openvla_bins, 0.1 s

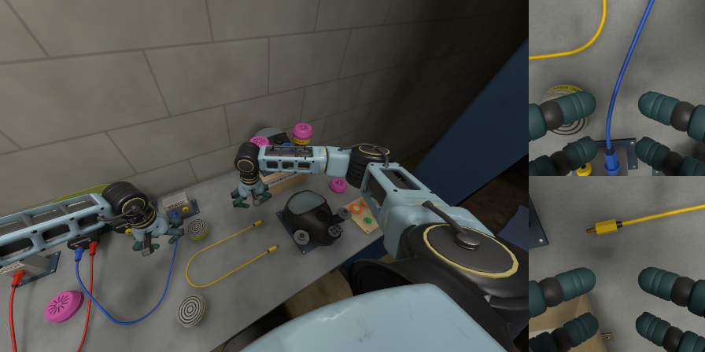R -46 101 651, 0 69 73, -96 21 -20, 25, tips 19 -21 109, 19 21 109, -19 21 109, -19 -21 109. L -309 203 555, 0 68 73, -93 27 -25, 25, tips 18 21 109, 19 -21 109, -19 -21 109, -19 21 109. Base. Camera 674, 0 -69 -73

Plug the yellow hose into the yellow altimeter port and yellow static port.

128 128 128 128 128 128 57 128 128 128 128 128 128 128 128 128 128 128 128 128 128 128 128 128 128 57 128 128 128 128 128 128 128 128 128 128 128 128 127 110 128
